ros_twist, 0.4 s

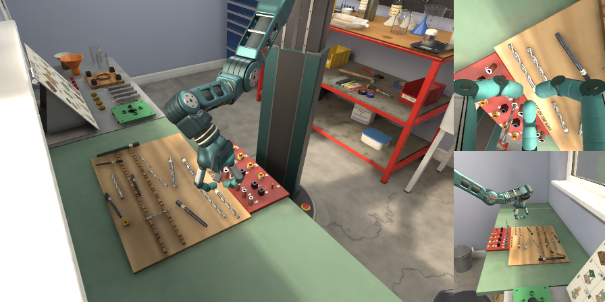R 574 70 109, -11 5 -99, 11 -99 -6, 19, tips 0 -18 136, 15 9 136, -16 9 136. Base. Camera 1065 384 657, -69 -41 -60, -52 85 1

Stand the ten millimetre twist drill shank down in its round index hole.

twist: {linear: {x: -0.001, y: 0.001, z: -0.034}, angular: {x: 0.00, y: 0.00, z: 0.00}}
gripper: {position: 0.019}
thumb: {thumb_x: 0.000, thumb_y: 0.000, thumb_z: 0.000}
index: {index_x: 0.000, index_y: 0.000, index_z: 0.000}
middle: {middle_x: 0.000, middle_y: 0.000, middle_z: 0.000}
cmd_vel: {linear: {x: 0.000, y: 0.000}, angular: {z: 0.000}}
